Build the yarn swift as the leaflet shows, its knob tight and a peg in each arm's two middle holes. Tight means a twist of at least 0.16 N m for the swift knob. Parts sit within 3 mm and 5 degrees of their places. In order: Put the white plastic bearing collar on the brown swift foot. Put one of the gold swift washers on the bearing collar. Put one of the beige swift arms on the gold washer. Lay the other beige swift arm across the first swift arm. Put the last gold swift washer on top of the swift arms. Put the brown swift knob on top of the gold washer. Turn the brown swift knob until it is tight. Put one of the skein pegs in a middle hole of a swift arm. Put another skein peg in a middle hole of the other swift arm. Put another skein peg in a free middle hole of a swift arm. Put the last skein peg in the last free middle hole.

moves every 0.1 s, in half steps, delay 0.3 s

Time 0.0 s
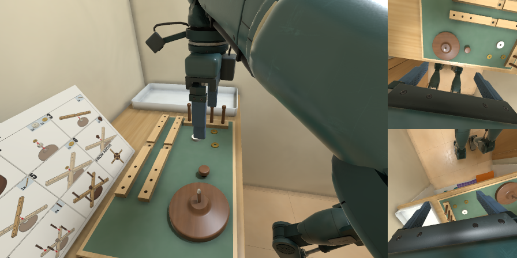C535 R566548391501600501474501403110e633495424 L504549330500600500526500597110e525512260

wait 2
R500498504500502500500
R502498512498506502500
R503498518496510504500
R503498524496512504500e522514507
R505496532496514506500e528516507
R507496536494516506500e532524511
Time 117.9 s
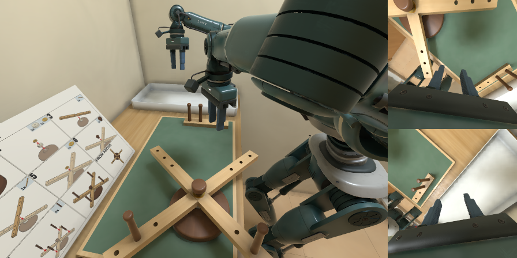C535 R479562466497598482432511572054e551533484 L514576365501600500462501593038e523509294

L482512607
L483512609
L482512607
L482512603
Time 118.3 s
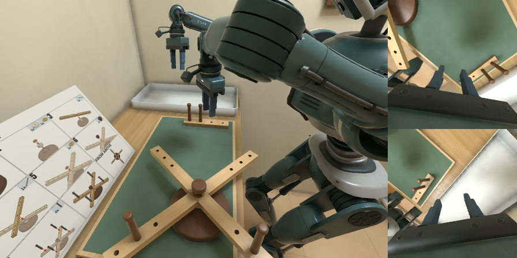C535 R479562466497598482432511572054e551533483 L510579391501600500462501593038e518510317

L482514599
L487518575
L490522546
L491516522
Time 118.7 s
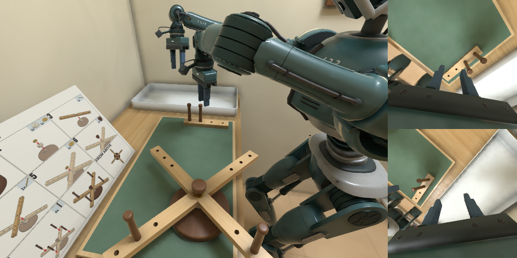C535 R479562466497598482432511572054e551533484 L506581414501600500462501593038e519516341

hold
hold
hold
hold
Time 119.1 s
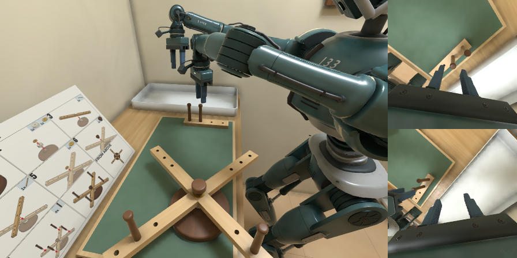C535 R479562466497598482432511572054e551533484 L504585426501600500462500593038e523522353

hold
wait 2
L498516498500500498496
L498532498500500498495
L498536500
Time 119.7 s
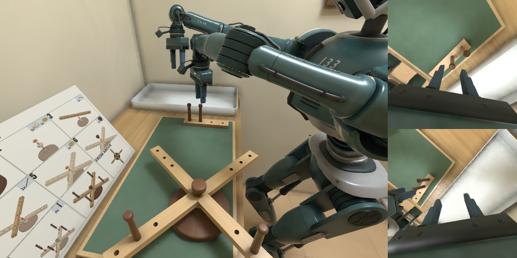C535 R479562466497598482432511572054e551533484 L504585426500600500462500593038e523522353

L500532500
L500530500
L500528500
L500518500
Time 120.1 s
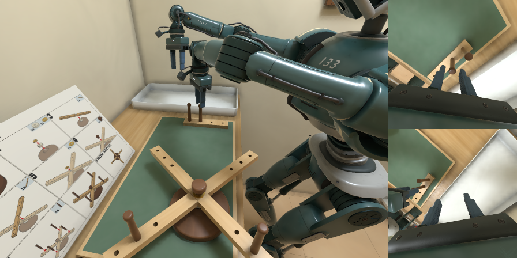C535 R479562466497598482432511572054e551533484 L504591425501600500462500593033e522525353

hold
hold
L500498500500500500467
hold
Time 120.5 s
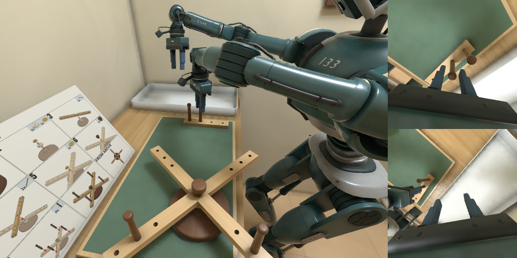C535 R479562466497598482432511572054e551533484 L504596425501600500463500593033e521528354

hold
hold
hold
hold
hold
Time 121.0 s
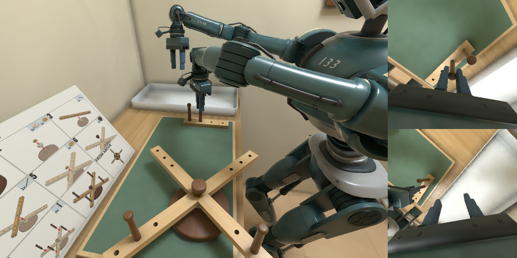C535 R479562466497598482432511572054e551533484 L504596425501600500462500593018e521528353

hold
L500476500
L498452496
L489448472e497460472
L478458443e486462447
L467466421
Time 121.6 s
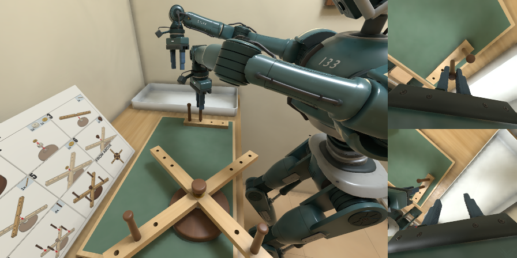C535 R479562466497598482432511572054e551533484 L504592425501600500463500593016e522527353

L462474410
L462478406
L460478404
L460478404
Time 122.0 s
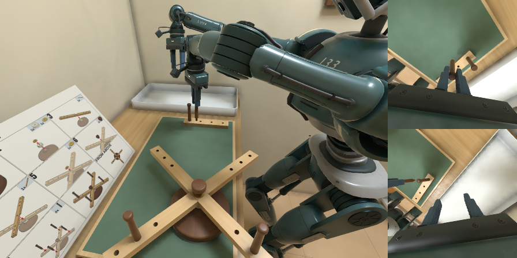C535 R479562466497598482432511572054e551534483 L498583412501600501462500593016e519519342

L462478406
L462478408e503486426
L462478408
L462480406
